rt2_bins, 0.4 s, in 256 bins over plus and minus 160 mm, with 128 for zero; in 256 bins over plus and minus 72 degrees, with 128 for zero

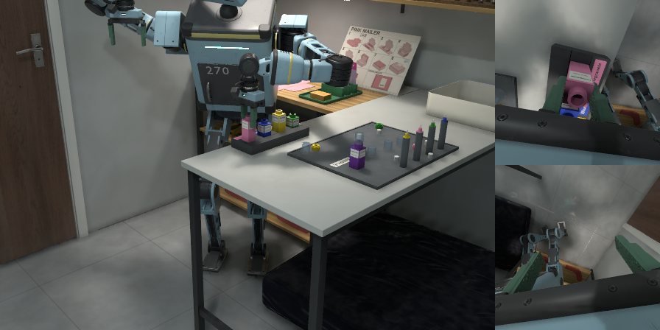R 268 -360 338, 0 0 -100, 0 -100 0, 110. L 430 128 100, 1 0 -100, -62 -78 0, 34. Base. Camera 2261 421 736, -91 -15 -40, -16 99 0

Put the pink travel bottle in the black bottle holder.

0 128 128 128 128 128 128 0 128 128 112 128 128 128 184 128 128 128
